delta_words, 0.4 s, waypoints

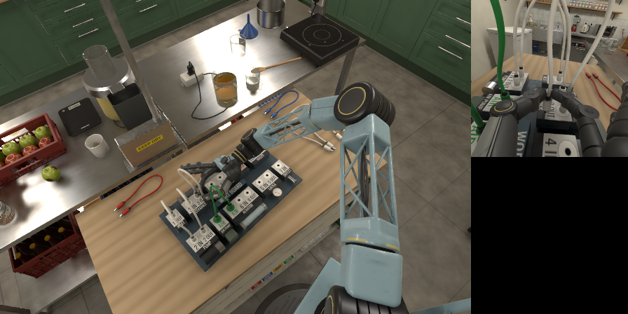R -187 975 493, -72 26 -65, -68 -7 73, 6, tips 0 -18 176, 30 124 157, 0 12 179, -30 125 157. Base. Camera 1087, -6 83 55, 100 7 0

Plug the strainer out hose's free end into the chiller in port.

R up 2 away 2 tipaway 0 close 6t500526487i500493506m500462477r500493506 B500500500
